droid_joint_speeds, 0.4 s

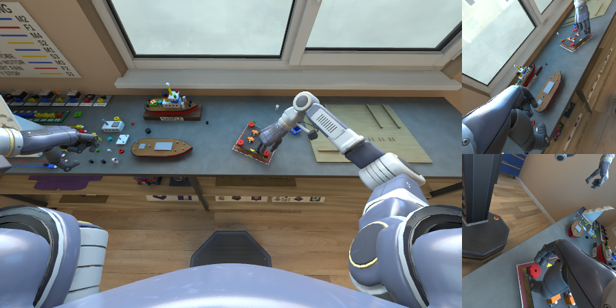R joints 40 63 -79 67 97 -87 -88, 483 -155 58, 0 0 -100, -37 93 -1, 34, tips 15 23 124, 24 71 125, 7 71 125, -10 40 66, -22 39 59. L joints 102 64 -59 106 91 -94 -31, 345 420 232, 0 -1 -100, -88 48 0, 21, tips 17 -22 107, 17 -72 108, 6 -43 74, -10 -40 66, -21 -39 60. Torso joints 565. Base. Head 0 57. Camera 103 1 633, 54 0 -84, 0 -100 0

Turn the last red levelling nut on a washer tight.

[-0.55, 0.23, -0.08, -0.57, 0.05, -0.62, -1.22, 0.65, 0.000, 0.000, 0.000, 0.000, 0.000, 0.000, 0.000, 0.000, 0.000, 0.000, 0.000, 0.000, 0.000, 0.000, 0.000, 0.00, 0.00, 0.00, 0.01, 0.00, 0.00, 0.01, 0.78, 0.000, 0.000, 0.000, 0.000, 0.000, 0.000, 0.000, 0.000, 0.000, 0.000, 0.000, 0.000, 0.000, 0.000, 0.000, -0.001, 0.000, 0.000, 0.000, 0.00, 0.00]
